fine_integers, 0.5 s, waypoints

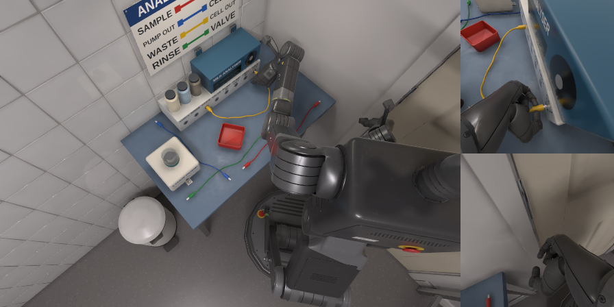R 361 -82 130, 64 30 -71, 25 -95 -17, 9, tips 17 30 106, 18 64 107, 6 44 74, -10 40 66, -22 39 60. L 570 341 29, 58 23 -78, 76 -50 42, 0, tips 15 -37 105, 19 -57 108, 6 -45 64, -10 -43 57, -22 -41 52. Base. Camera -196 338 958, 37 6 -93, 18 -98 1
36081,-8231,13041,-26718,-2545,-10511,886,1684,2998,10582,1762,6408,10749,644,4359,7433,-1016,4008,6615,-2154,3894,5962,57040,34072,2879,24327,15043,9812,0,1455,-3653,10511,1856,-5750,10779,650,-4483,6352,-1016,-4272,5663,-2224,-4130,5153,0,0,0

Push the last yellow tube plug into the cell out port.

36076,-8308,13035,-26726,-2552,-10519,950,1691,2978,10585,1751,6370,10733,641,4371,7456,-1018,3990,6546,-2129,3889,5967,58054,35033,3235,24270,15036,9881,16,2169,-6567,8260,2620,-2734,8025,651,-4413,6329,-1056,-4231,5628,-2152,-4204,5099,8,-7,-3
